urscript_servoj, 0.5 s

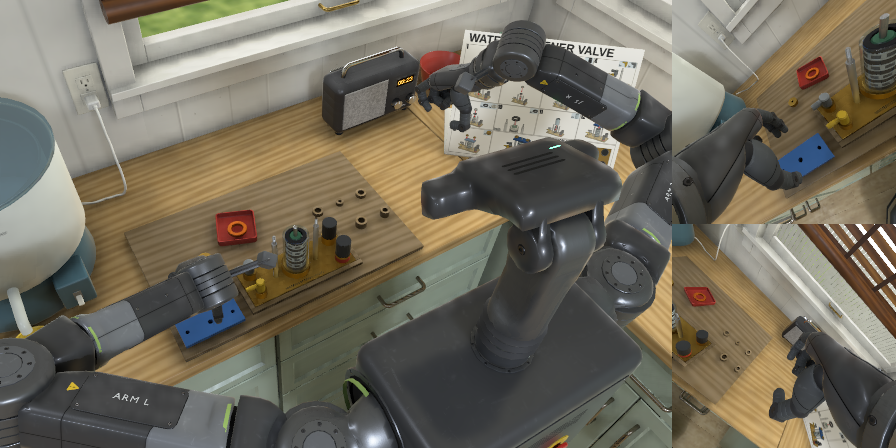R joints 99 68 -73 112 -98 80 -147, 458 -291 304, 0 0 -100, 98 21 0, 31, tips 16 15 107, 16 78 108, 6 44 74, -10 40 66, -21 39 60. L joints 105 55 -122 127 -135 60 -94, 428 207 92, 0 -1 -100, -100 2 0, 66, tips 15 -6 125, 24 -87 125, 6 -87 126, -10 -40 66, -21 -39 59. Torso joints 356. Base. Camera -178 337 994, 55 -36 -75, -50 -87 5
servoj([1.7239, 1.1784, -1.2759, 1.9462, -1.7044, 1.4016, -2.5680]) # right
rq_move(172) # right
set_thumb([0.016, 0.015, 0.107]) # right
set_index([0.016, 0.078, 0.108]) # right
set_middle([0.006, 0.044, 0.074]) # right
set_ring([-0.010, 0.040, 0.066]) # right
set_little([-0.021, 0.039, 0.060]) # right
servoj([1.8327, 0.9680, -2.1304, 2.2096, -2.3579, 1.0527, -1.6381]) # left
rq_move(80) # left
set_thumb([0.015, -0.006, 0.125]) # left
set_index([0.024, -0.087, 0.125]) # left
set_middle([0.006, -0.087, 0.126]) # left
set_ring([-0.010, -0.040, 0.066]) # left
set_little([-0.021, -0.039, 0.059]) # left
set_torso([0.356])
set_base([0.000, 0.000, 0.0000])

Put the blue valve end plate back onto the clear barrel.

rq_move(173) # right
set_thumb([0.016, 0.016, 0.107]) # right
set_ring([-0.010, 0.040, 0.065]) # right
servoj([1.7449, 0.9509, -2.1414, 2.1888, -2.4657, 1.0725, -1.5439]) # left
rq_move(81) # left
set_base([0.000, 0.000, 0.0001])
